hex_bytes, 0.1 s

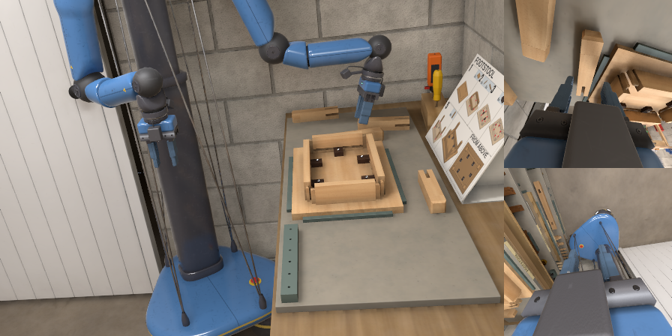R -315 586 1287, 0 100 0, -100 0 7, 40. L 267 648 1576, -29 95 -8, 2 -8 -100, 54. Base. Camera 753, -6 44 89, 99 13 0

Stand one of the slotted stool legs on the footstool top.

8008008008008008009337FD7FF81581F79F7EE6C9800800800
